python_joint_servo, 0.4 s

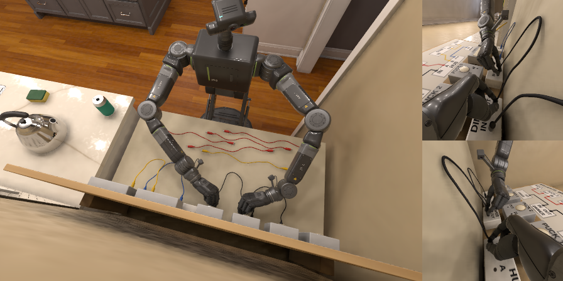R joints 83 16 -93 66 -71 5 110, 681 87 43, 70 30 -65, 1 91 42, 0, tips 15 38 124, 16 59 125, 6 44 68, -10 40 59, -21 40 54. L joints 98 45 -120 66 24 37 24, 680 224 45, 70 -31 -64, 1 90 -43, 0, tips 15 -37 123, 16 -58 126, 7 -44 67, -10 -40 59, -21 -39 54. Torso joints 216. Base. Camera 783 147 1013, -39 -13 -91, -24 97 -4
right.servo_j([1.457, 0.273, -1.625, 1.158, -1.235, 0.082, 1.920])
right.gripper.move(0.000)
right.move_thumb(0.015, 0.038, 0.124)
right.move_index(0.016, 0.059, 0.125)
right.move_middle(0.006, 0.044, 0.068)
right.move_ring(-0.010, 0.040, 0.059)
right.move_little(-0.021, 0.040, 0.054)
left.servo_j([1.706, 0.787, -2.099, 1.144, 0.427, 0.648, 0.425])
left.gripper.move(0.000)
left.move_thumb(0.015, -0.037, 0.123)
left.move_index(0.016, -0.058, 0.126)
left.move_middle(0.007, -0.044, 0.067)
left.move_ring(-0.010, -0.040, 0.059)
left.move_little(-0.021, -0.039, 0.054)
torso.move(0.216)
base.move(0.000, 0.000, 0.000)

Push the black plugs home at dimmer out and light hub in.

right.servo_j([1.373, 0.243, -1.455, 1.071, -1.220, 0.188, 1.762])
right.move_thumb(0.020, 0.078, 0.100)
right.move_index(0.025, 0.017, 0.098)
right.move_middle(0.006, 0.044, 0.063)
right.move_ring(-0.010, 0.041, 0.056)
right.move_little(-0.021, 0.041, 0.052)
left.servo_j([1.685, 0.734, -2.098, 1.033, 0.425, 0.699, 0.452])
left.move_thumb(0.022, -0.076, 0.101)
left.move_index(0.025, -0.015, 0.098)
left.move_middle(0.007, -0.044, 0.063)
left.move_ring(-0.010, -0.041, 0.057)
left.move_little(-0.021, -0.041, 0.051)
